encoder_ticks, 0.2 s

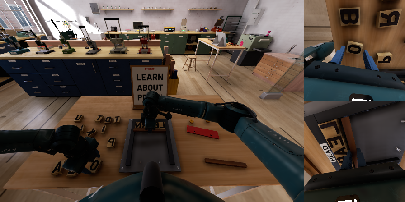R joints 70 13 -84 89 -108 88 -16, 438 12 58, 0 5 -100, -100 -1 0, 16. L joints 92 70 -123 138 -113 69 -30, 276 257 44, 0 0 -100, 98 -21 0, 55. Torso joints 476. Base. Head 0 40. Camera 114 0 534, 77 0 -64, 0 -100 0
2845,2201,1092,3057,814,3051,1861,16,3099,2847,649,3616,761,2837,1704,55,476,0,0,2048,2048,2504

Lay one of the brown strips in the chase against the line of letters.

2832,2204,1083,3052,805,3037,1851,10,3099,2847,649,3617,761,2837,1704,55,476,0,0,2048,2048,2504
